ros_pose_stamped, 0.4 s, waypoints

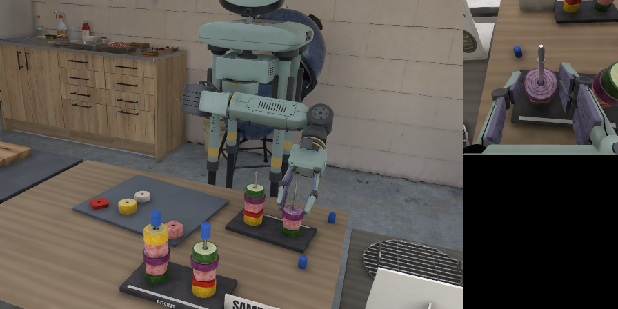R 803 321 87, 77 -7 -63, -8 -100 0, 51. Base. Camera 1672 429 526, -89 -28 -35, -31 95 5
pose: {position: {x: 0.8028, y: 0.3210, z: 0.0869}, orientation: {x: 0.902, y: -0.038, z: 0.430, w: 0.019}}
gripper: {position: 0.0509}
base: {forward: 0.0000, left: 0.0000, turn_left: 0.000}

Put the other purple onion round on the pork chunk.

pose: {position: {x: 0.8028, y: 0.3210, z: 0.0849}, orientation: {x: 0.902, y: -0.037, z: 0.430, w: 0.018}}
gripper: {position: 0.0661}
base: {forward: -0.0002, left: 0.0000, turn_left: 0.000}
